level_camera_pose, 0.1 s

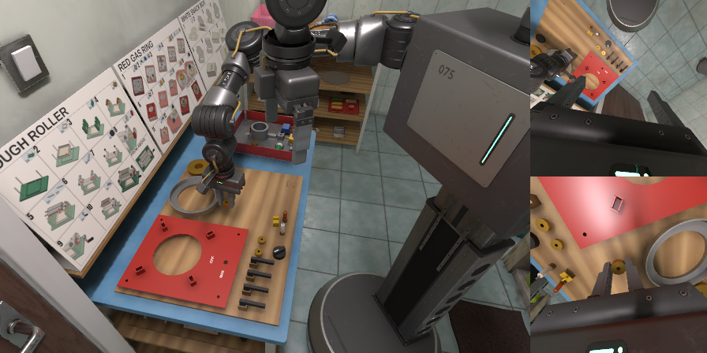R -115 689 617, 0 100 0, -95 0 31, 23. L 31 292 412, 0 100 0, 33 0 -94, 110. Base. Camera 779, 0 69 73, 100 0 0
R471672404500600500405500531023 L508573353500600500533500406110 B500500500

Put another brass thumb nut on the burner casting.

R473669413501600500406501533000
